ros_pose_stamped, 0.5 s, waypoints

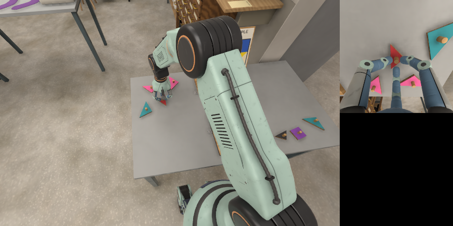R 536 171 37, 0 -1 -100, 49 87 -1, 21, tips 0 -19 147, 16 9 147, -16 9 147. Base. Head -8 60. Camera 38 201 722, 49 -7 -87, -14 -99 0
pose: {position: {x: 0.5359, y: 0.1710, z: 0.0365}, orientation: {x: -0.254, y: -0.967, z: 0.005, w: 0.000}}
gripper: {position: 0.0209}
thumb: {thumb_x: 0.0000, thumb_y: -0.0186, thumb_z: 0.1466}
index: {index_x: 0.0156, index_y: 0.0092, index_z: 0.1472}
middle: {middle_x: -0.0162, middle_y: 0.0094, middle_z: 0.1469}
base: {forward: 0.0000, left: 0.0000, turn_left: 0.000}
head: {pan: -0.141, tilt: 1.048}

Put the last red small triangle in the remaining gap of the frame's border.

pose: {position: {x: 0.5359, y: 0.1711, z: 0.0260}, orientation: {x: -0.255, y: -0.967, z: 0.005, w: -0.001}}
gripper: {position: 0.0000}
thumb: {thumb_x: 0.0000, thumb_y: -0.0089, thumb_z: 0.1467}
index: {index_x: 0.0082, index_y: 0.0047, index_z: 0.1472}
middle: {middle_x: -0.0069, middle_y: 0.0039, middle_z: 0.1468}
base: {forward: 0.0000, left: -0.0001, turn_left: 0.000}
